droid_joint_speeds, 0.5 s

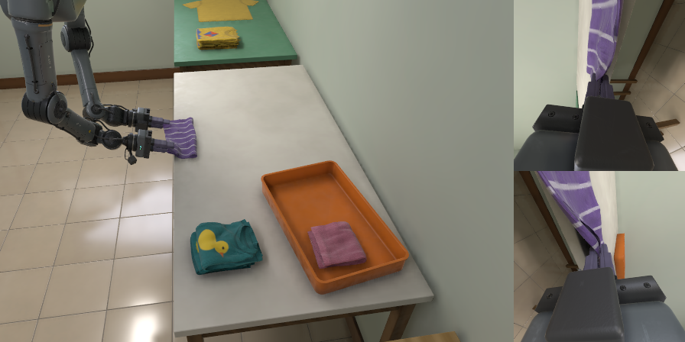R joints -12 10 -67 59 68 9 -52, 296 -105 35, 97 0 -26, 26 0 97, 8. L joints -13 4 -63 48 68 16 -48, 276 102 9, 96 0 -26, -26 0 -96, 6. Torso joints 608. Base. Camera 415 -1387 933, 12 77 -63, 99 -16 0

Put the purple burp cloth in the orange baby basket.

[0.00, -0.03, 0.01, -0.07, 0.00, 0.03, 0.03, 1.00, 0.00, 0.00, 0.00, 0.00, 0.00, 0.00, 0.00, 0.95, 0.000, 0.000, 0.000, 0.000]
